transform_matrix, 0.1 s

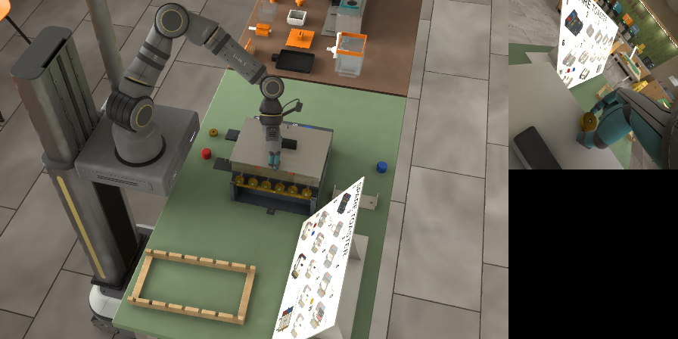R 453 46 168, 0 0 -100, 21 -98 0, 25, tips 12 14 104, 13 65 105, 6 37 62. Base. Camera 730 -1027 1458, -19 61 -77, 96 27 -3
matrix: 0.977 0.212 -0.001 0.453 0.212 -0.977 0.004 0.046 0.000 -0.004 -1.000 0.168; gripper: 0.025; thumb: 0.012 0.014 0.104; index: 0.013 0.065 0.105; middle: 0.006 0.037 0.062
base: 0.000 0.000 0.000

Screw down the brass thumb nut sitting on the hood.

matrix: 0.975 0.224 0.001 0.454 0.224 -0.975 0.002 0.045 0.001 -0.001 -1.000 0.167; gripper: 0.024
